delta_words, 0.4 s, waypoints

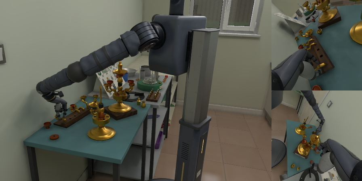R 65 244 1510, 0 100 0, -83 0 -55, 25, tips 15 19 124, 15 74 125, 6 44 74, -10 40 66, -21 40 59. L -421 598 1216, 0 100 -8, -42 -7 -90, 10, tips 15 -29 124, 15 -65 126, 6 -43 74, -10 -40 66, -21 -39 59. Base. Camera 656, 1 33 94, 100 -3 0

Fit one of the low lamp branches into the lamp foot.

R right 0 close 1t500500500i500500500m500500499r500500500l500500500 L down 6 tipaway 0 open 1t500500500i500499500m500500500r500500500l500500500 B500500500
